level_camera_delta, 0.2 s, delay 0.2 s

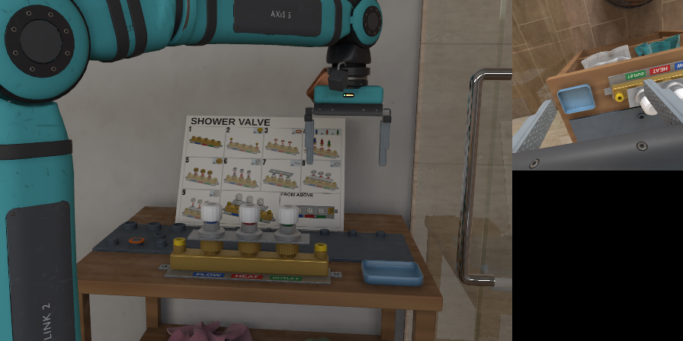R 153 167 1006, 0 100 -1, -99 0 11, 110. Camera 421, 0 19 98, 100 -1 0

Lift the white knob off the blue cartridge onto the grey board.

R419519547501568500500
